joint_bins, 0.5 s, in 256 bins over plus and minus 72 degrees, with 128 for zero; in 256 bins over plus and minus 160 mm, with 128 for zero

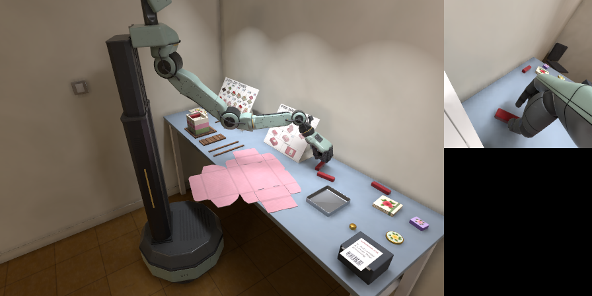R joints 19 42 57 -14 -63 41, 812 -272 59, 16 13 -98, 58 -81 -1, 17, tips 20 31 149, 20 82 150, 8 52 89, -14 48 80. Torso joints 628. Base. Camera 149 -1343 824, 11 86 -50, 99 -15 -5

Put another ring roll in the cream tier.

128 128 125 128 131 129 39 128 128 128 128 128 128 128 128 128 128 128 128 128 128 128 128
